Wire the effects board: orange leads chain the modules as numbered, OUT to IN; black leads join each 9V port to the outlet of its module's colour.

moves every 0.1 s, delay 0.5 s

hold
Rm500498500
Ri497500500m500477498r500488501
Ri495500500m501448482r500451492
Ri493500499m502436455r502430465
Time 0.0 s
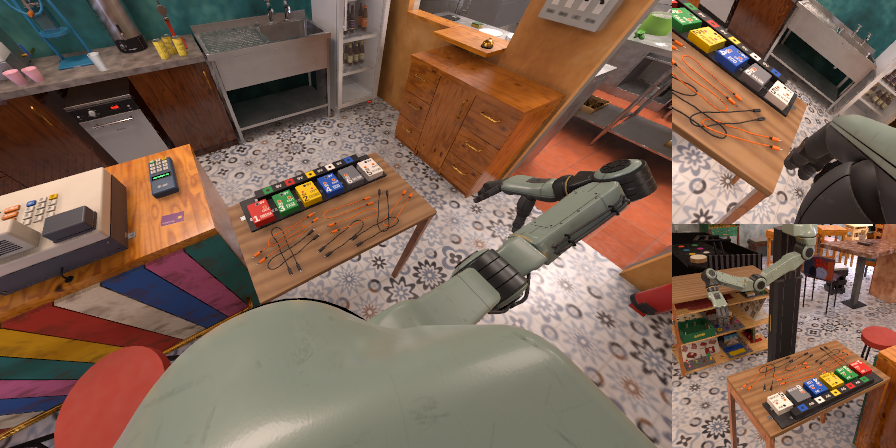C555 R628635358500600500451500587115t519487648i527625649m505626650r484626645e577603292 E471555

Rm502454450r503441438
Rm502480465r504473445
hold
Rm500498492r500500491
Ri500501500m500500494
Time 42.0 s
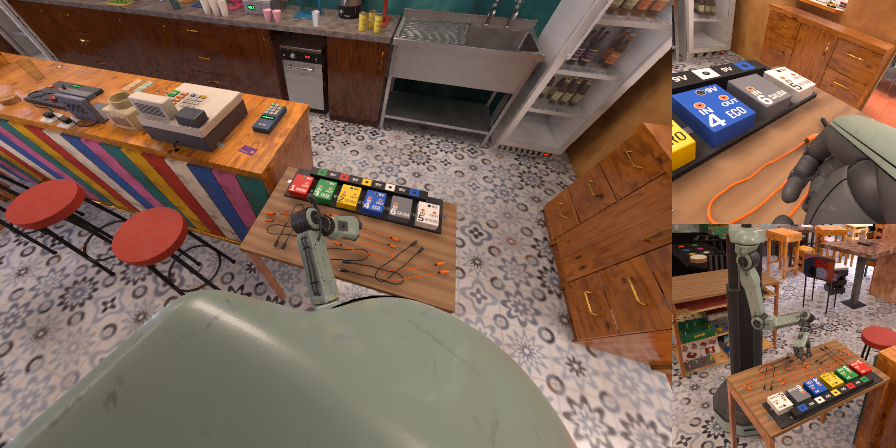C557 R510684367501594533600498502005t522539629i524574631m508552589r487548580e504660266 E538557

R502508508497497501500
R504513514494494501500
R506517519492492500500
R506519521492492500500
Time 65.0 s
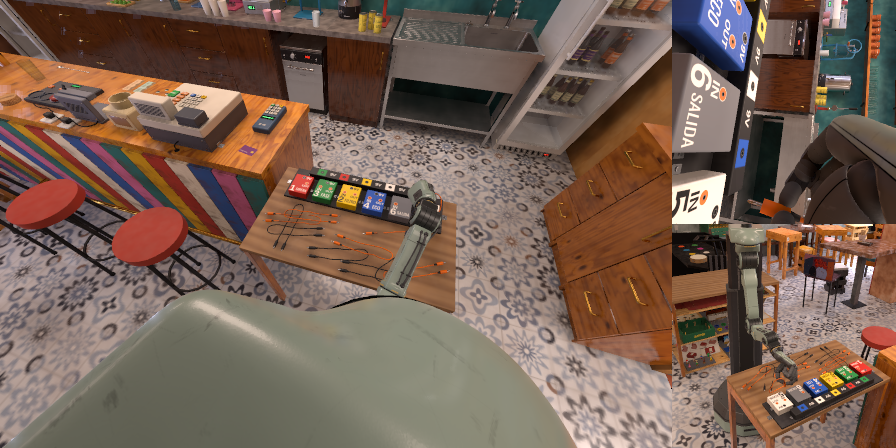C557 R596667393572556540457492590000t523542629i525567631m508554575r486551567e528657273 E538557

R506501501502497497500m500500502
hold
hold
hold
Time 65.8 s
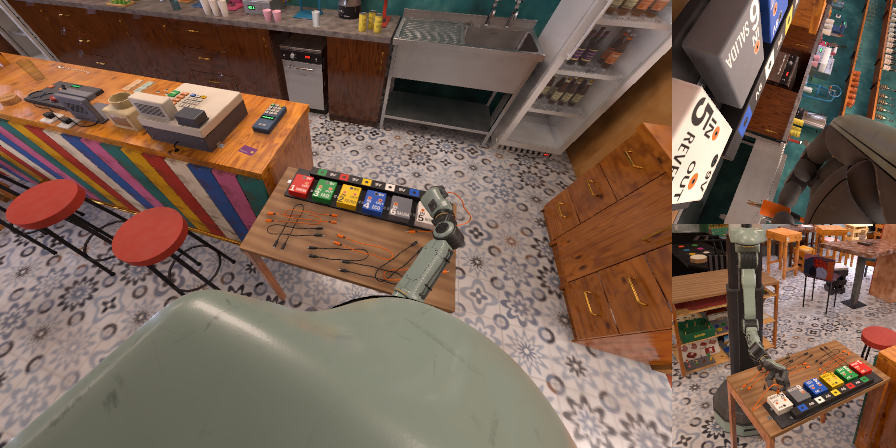C557 R608667395571537559438494578000t523542629i525567631m508554578r486551569e534656272 E538557

R500512499
R499518499501500498500
R499522500502500498500
R499521500
R499517499
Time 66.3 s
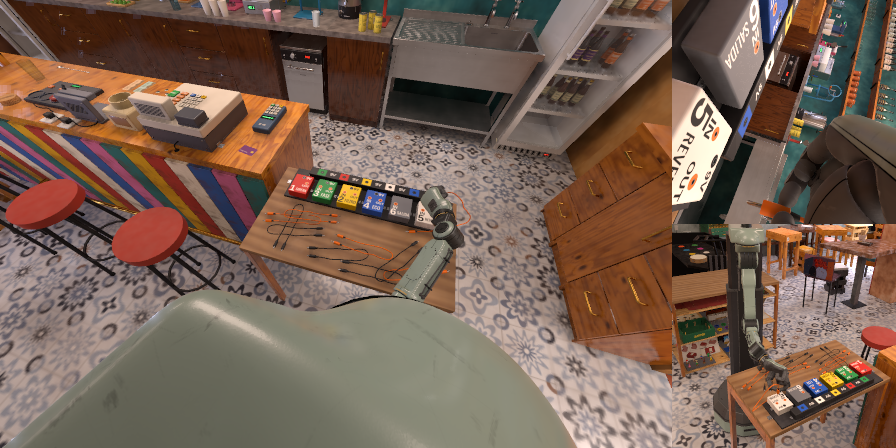C557 R608667395571537559438494578000t523542629i525567631m508554578r486551569e534656272 E538557

R500513499i501495497
R500510499
R501506499
R501503499
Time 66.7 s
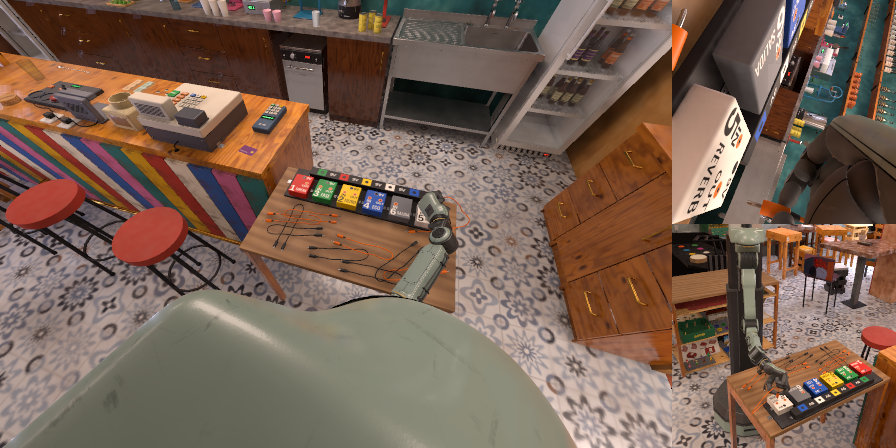C557 R608675395572534560438494578000t523542629i525567631m508554578r486551569e533656270 E538557

hold
R500501500
hold
hold
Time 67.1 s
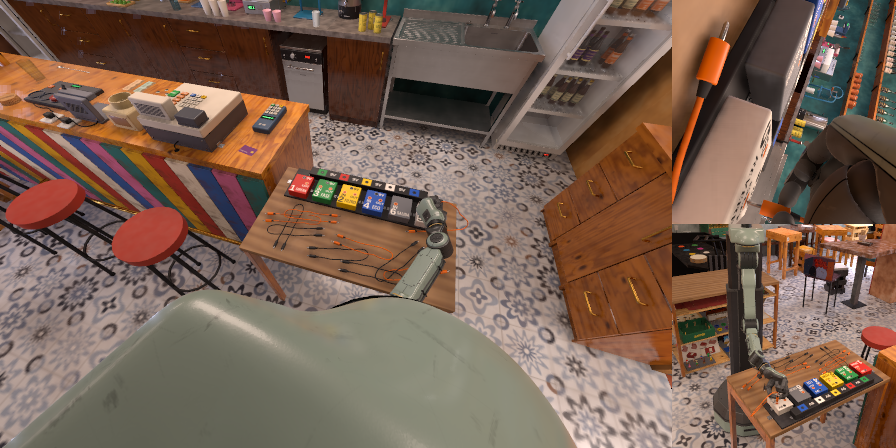C557 R608681394572534560438494578000t523542629i525567631m508554578r486551569e533656270 E538557

hold
Rt500507497i501492496
Rt501511494i502488493
Rt501512494m500500499
R500501500m500500498r500501499
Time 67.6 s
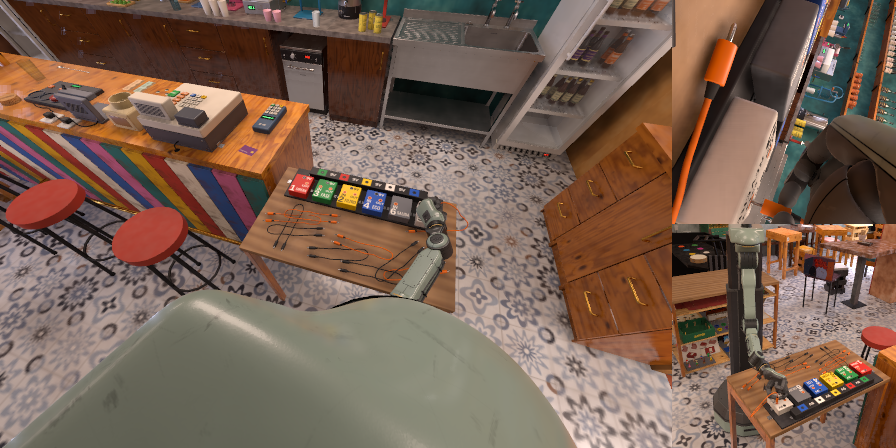C557 R608681394572534560438494578000t523542629i525567631m508554578r486551569e533656270 E538557

R500502500
R500504500t501513494i503486492
R500507500t502516492i504484490r500500499
R500510499t502518491i504482488
R500512499t503520489i504480486
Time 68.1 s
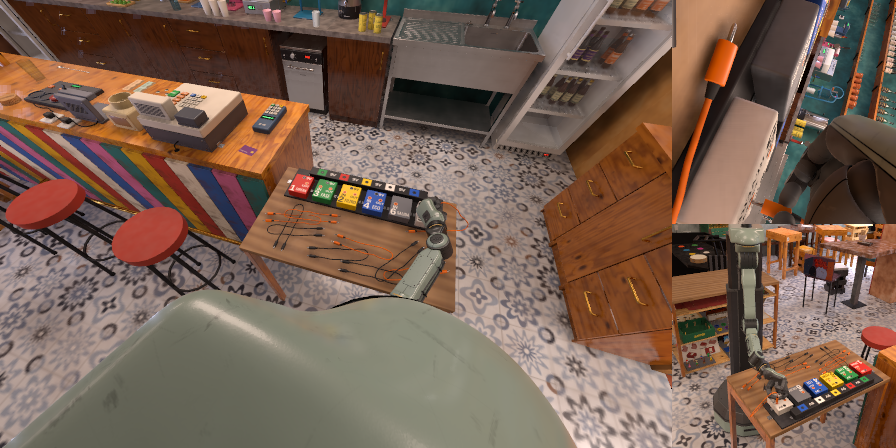C556 R608682394572534560438494578000t522542629i525566631m508554578r486551569e533656270 E538557

R501513499t504522488i505477484
R500514499t505524486i506475481
R500514499499500500500t505524485i505476482m500500499
R500513500
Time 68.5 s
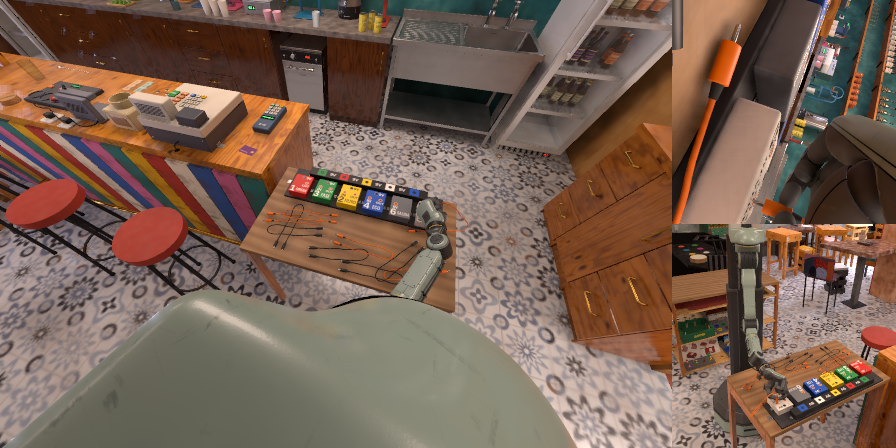C556 R608682394573534560438494578000t522542628i525567631m508554576r486551568e533656270 E538557

hold
hold
R500509499
Rt504519490i504481488
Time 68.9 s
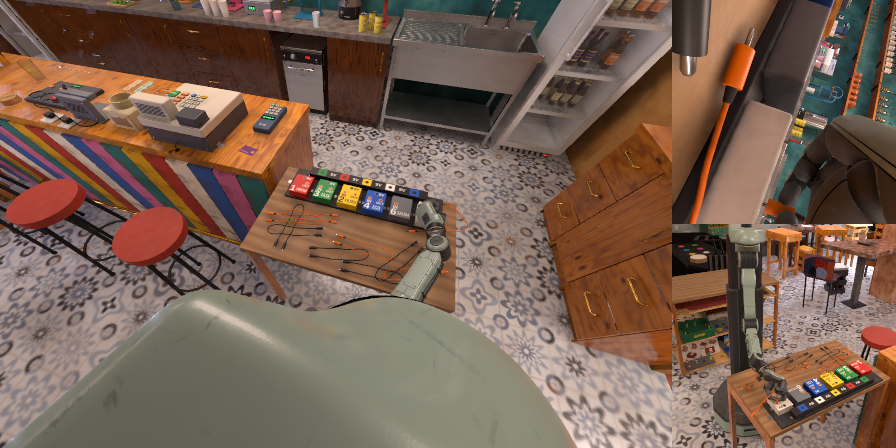C556 R609684394573533560438494578000t520543628i525567631m508554576r486551568e534656271 E538557

R500507499t501506497i501493496
R500505499t500499500i500499500
R500502500i500501500
R501499500t501498500
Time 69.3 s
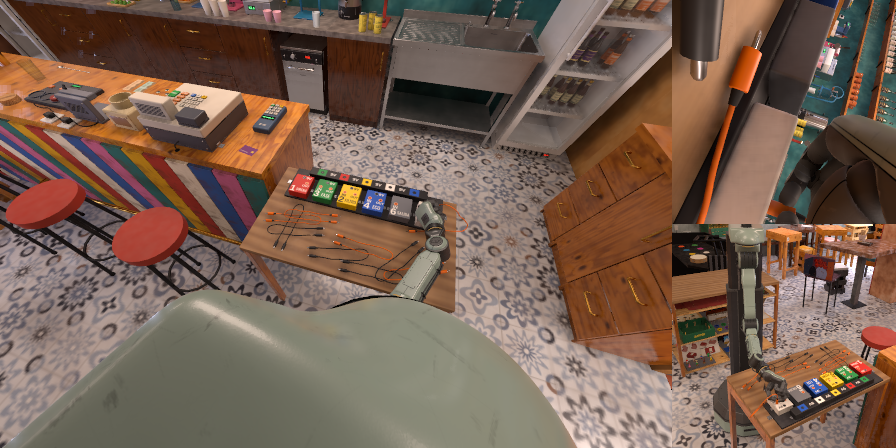C556 R609685394573533560438494578000t520544628i525567631m508554575r486551568e534656271 E538557

Ri500501500
R501498500t500496500i500503500
Rt501493500i499509499m500499504r500499503
Rt501491501i498513498m500499507r500498507
Rt502494501i499509499m500501508r500497508
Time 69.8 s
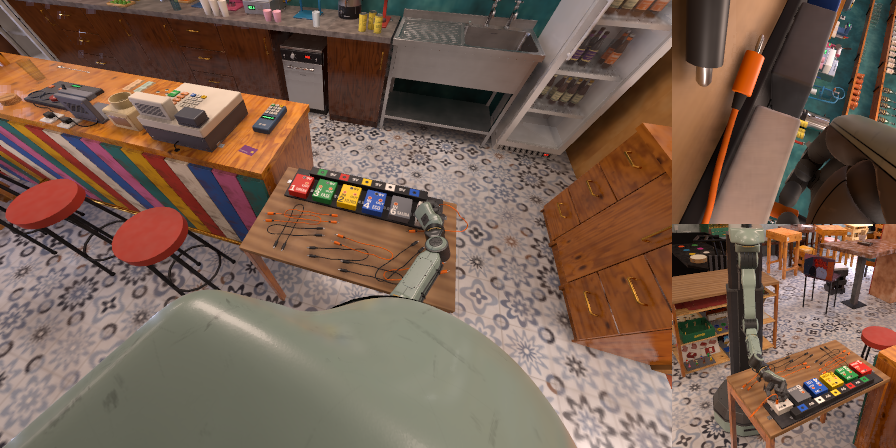C557 R608686394572534560438494578000t519543628i524568632m508554575r486551568e533656270 E538557

Ri500503500m500500507r500498508
Rt501500500i500499500m500500507
Ri500498500r500500503
Rt501501500m500500503r500500502
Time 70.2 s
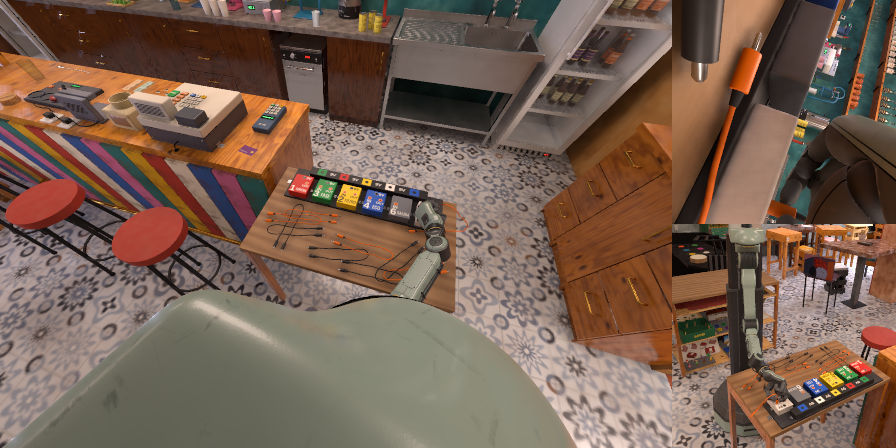C557 R608685394573534560438494578005t520539628i524572631m508553576r486551568e533656270 E538557

R498498499t501505500i501496500
R495495498t500504500i500495500
R492490496499501501500
R489484495497501503500t500502500i501495500
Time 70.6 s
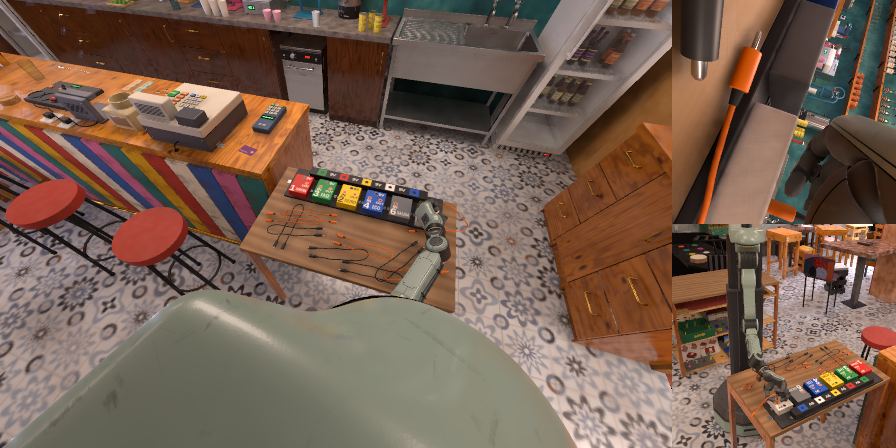C557 R608685394573534560438494578015t522533629i523580630m508553586r486548578e533656270 E538557

R490480496495502506500i501495500
R493478497494504508500i501495500
R495477498493504509500t500502500i500495500
R492477496491501511500t500503500i500495500
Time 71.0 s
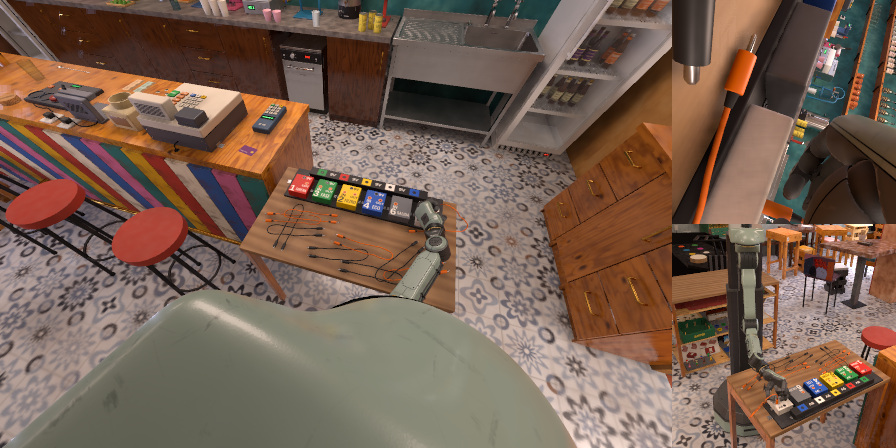C557 R607684393573534560438494578009t522537629i524576630m508553589r486548580e532657269 E538557

R489479492489497513500t500504500i500495500
R486489487488490512500t500504500i501495500
R483502483489481510500t500504500
R481510481490475509500t500504500
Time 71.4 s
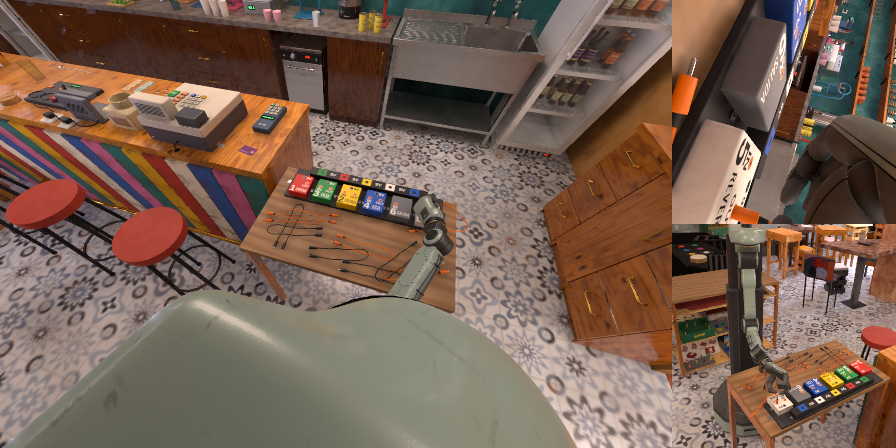C556 R603676391572543555441495581004t522539629i525571630m508553589r486548580e530658268 E538557

R480513481490473508500t500504500i500499500
R481514483490474506500t500505500
R482514484490475505500t500505500
R485511487492479504500t500503498i500496498m500500499r500501499
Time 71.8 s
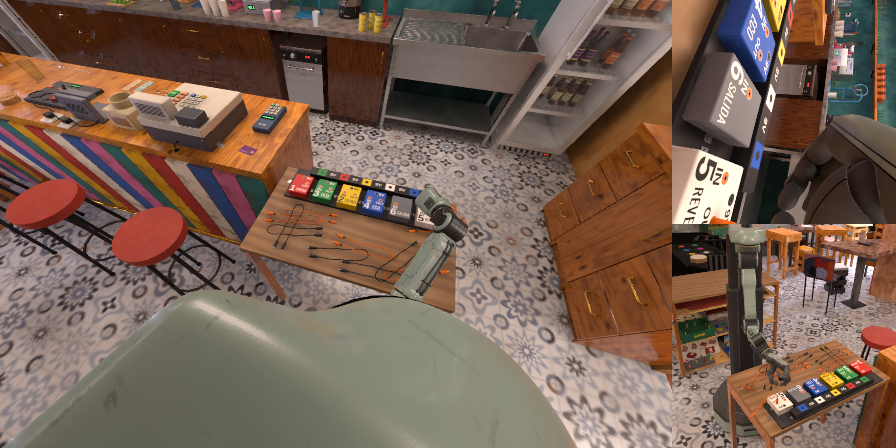C557 R598669387560563550438498578000t522542629i525565631m508553589r486548580e534656272 E538557

R490507491495486503500i500497498m500500497r500500497
R494504495497492501500m500500496r500500496
Rm500500496
Rm500500496r500501497
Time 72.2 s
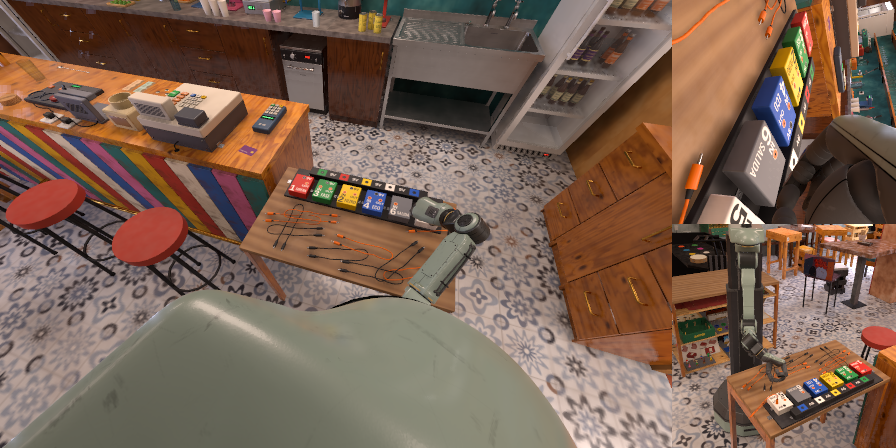C556 R588675379533576556413500550000t522547629i525563631m508553589r486548580e541653275 E538557

hold
Rr500501498
R501507502
R501516506500500501500t500502499
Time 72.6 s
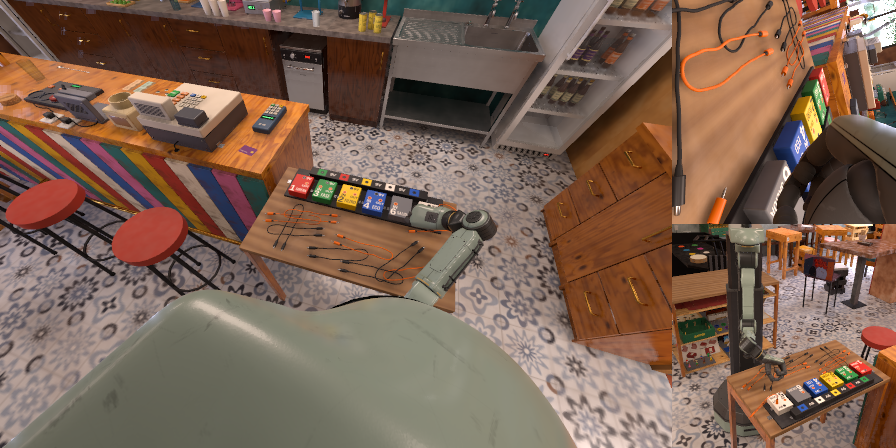C557 R583679374518581555404501529000t522547628i525563630m508553586r486548577e545650278 E538557

R502524509t500501499
R502530511
R502531510500500500500
R502528509
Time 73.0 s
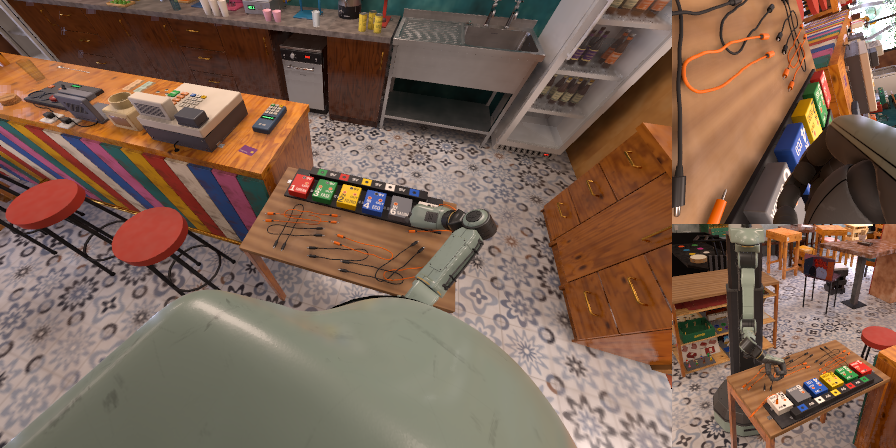C557 R583679375517582555404501529000t522547628i525563630m508553583r486549574e546650278 E538557

R502521505500500500500
R500515501
R499508497
R498503494
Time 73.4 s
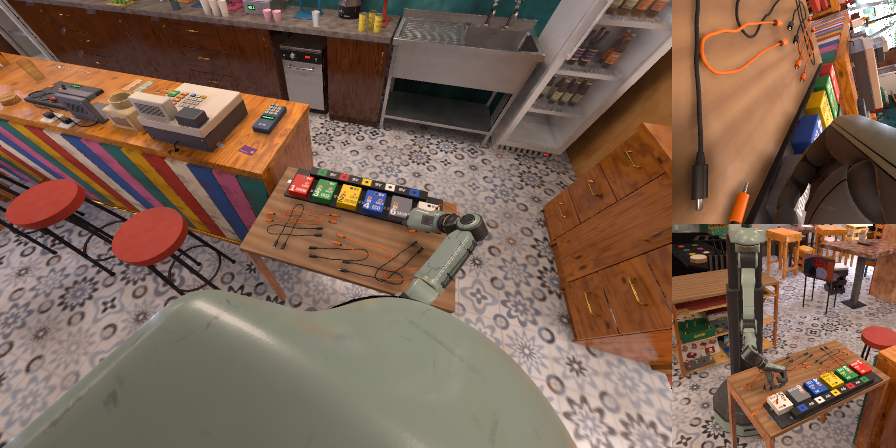C557 R583691379516582555404500529000t522547628i525562630m508553583r486549574e546649280 E538557

R497502490t502508496i502493496
R495502486t504517491i504485490r500500499
R496499487t505525485i505478484m500500497r500501497
R497497490
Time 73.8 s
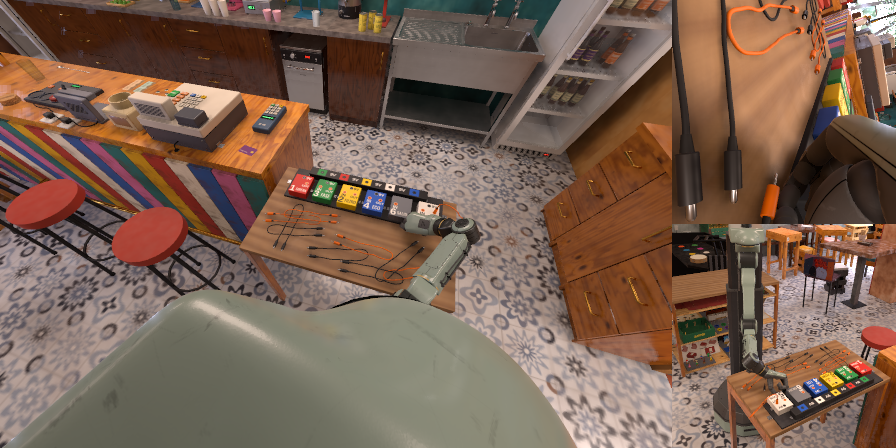C557 R584699381516582555404499529000t522547628i525562630m508553583r486549574e547648282 E538557

R500495499t505524485m500500496r500501497
R503496509t504515491i503486490m500501497r500501497
R503501512t505517490i504484489r500501498
R502507508t505519488i504482487
